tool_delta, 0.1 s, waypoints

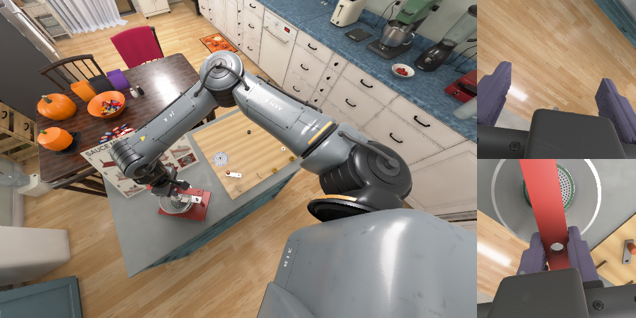R -256 627 180, 0 100 0, 12 0 99, 26. L -369 410 -291, 0 100 0, 45 0 89, 94. Base. Head -63 63. Camera 1741, 0 89 45, 100 0 0

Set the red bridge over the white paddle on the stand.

R521491518500501505475 L500500500500500500500 B500500500 E504499
